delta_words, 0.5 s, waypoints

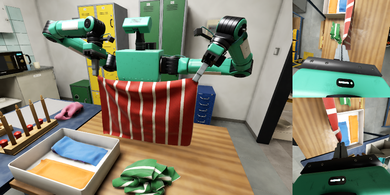R -235 137 637, -1 95 -31, -27 -30 -91, 2. L 190 133 515, -52 84 -14, 29 33 90, 2. Base. Camera 516, 0 38 93, 100 0 0

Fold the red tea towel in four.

R right 1 down 26 away 2 tipaway 0 open 3 L right 1 down 27 away 2 tipaway 0 open 3 B500500500
